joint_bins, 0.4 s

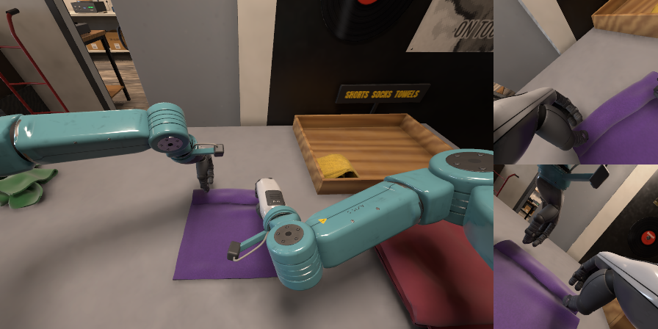R joints 92 23 -107 131 8 -101 111, 480 -35 881, 45 9 -89, 89 0 45, 21, tips 15 29 124, 21 65 126, 4 65 125. L joints 104 35 -97 104 69 -72 76, 538 108 884, -23 -9 -97, -97 -1 24, 21, tips 15 -30 124, 21 -66 125, 4 -65 125. Torso joints 223. Base. Head 0 43. Camera 187 0 1282, 73 0 -68, 0 -100 0

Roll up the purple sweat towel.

141 138 158 105 204 166 101 56 128 128 128 128 128 128 128 128 128 126 128 127 128 123 131 129 56 128 133 129 128 126 129 128 127 128 128 128 128 128 128 128
